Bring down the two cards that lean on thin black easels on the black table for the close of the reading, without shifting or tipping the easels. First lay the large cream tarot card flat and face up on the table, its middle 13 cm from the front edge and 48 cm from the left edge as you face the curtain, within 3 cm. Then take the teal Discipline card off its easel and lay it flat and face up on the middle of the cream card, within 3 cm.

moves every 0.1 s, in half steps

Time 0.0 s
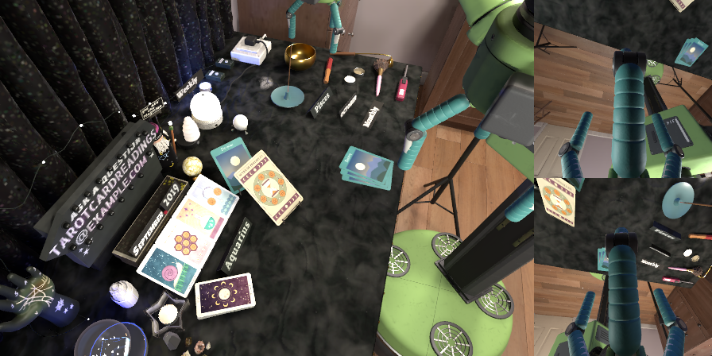C552 R526597419500600500460500592102e584556454 L547567304500600500460500592102e610537293

hold
R500502500
R496506496496498500500
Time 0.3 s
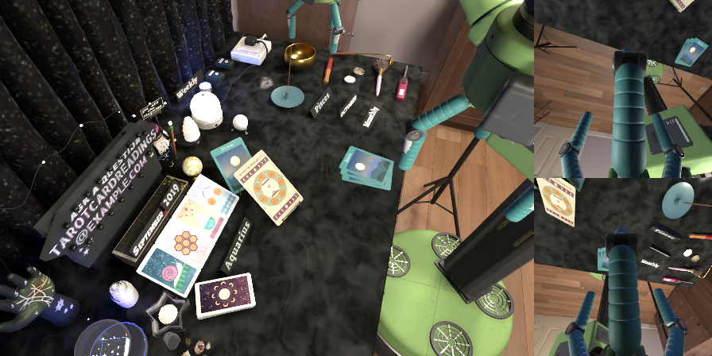C552 R526598419500600500460500592102e584556454 L547567304500600500460500592102e610537293

R492516492488496500500
R486528486480494500500
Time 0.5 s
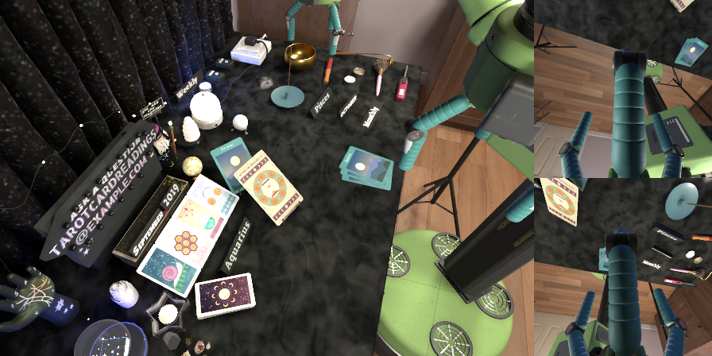C552 R525599418500600496459503591102e584557455 L547567304500600500460500592102e610537293

R480540480470492502500
R474550474462492502500
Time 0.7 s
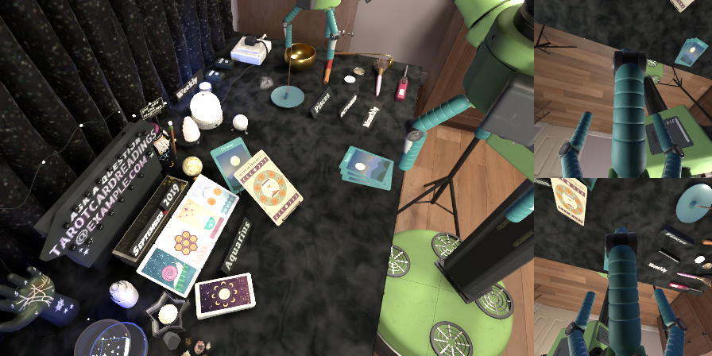C552 R524601417500600490458509590102e583561456 L547567304500600500460500592102e610537292

R468558468454490504500
R464564462446492505500
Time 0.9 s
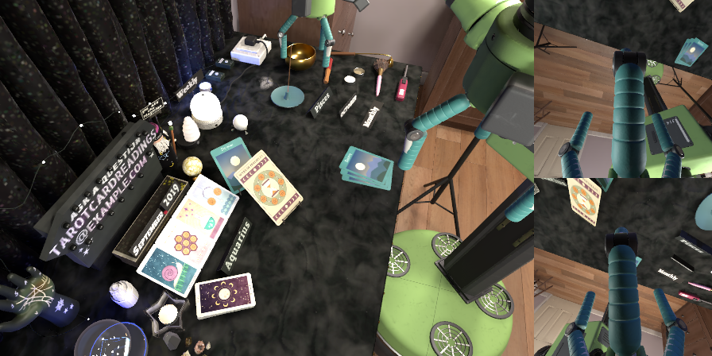C552 R521607414500597474454523586102e582566459 L547567304500600500460500592102e611537292

R462568458440492507500
R460570456436496509500
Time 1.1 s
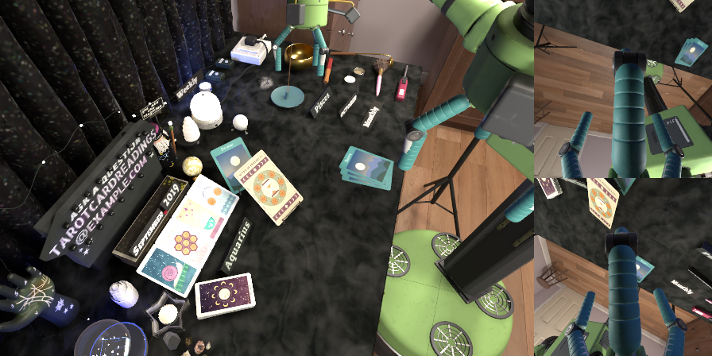C552 R518613410499591458452536580102e581575461 L547567304500600500460500592102e611537292

R458570456434500511500
R458570458432506513500e502640514
